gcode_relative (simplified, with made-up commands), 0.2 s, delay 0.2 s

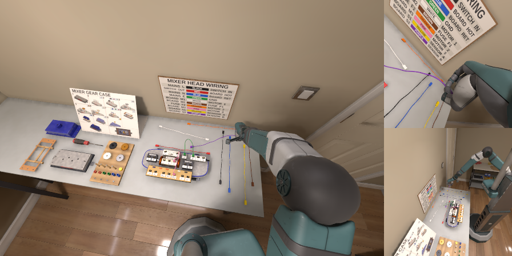R 243 601 205, 7 -1 -100, 21 98 0, 0, tips 17 40 107, 19 52 109, 6 45 62. Base. Head 82 58. Camera -50 241 930, 7 52 -85, 99 -14 0

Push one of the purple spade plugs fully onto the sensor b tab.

G91 G1 X-16.0 Y21.4 Z34.3 A-0.4 B0.0 C1.9 S0.0
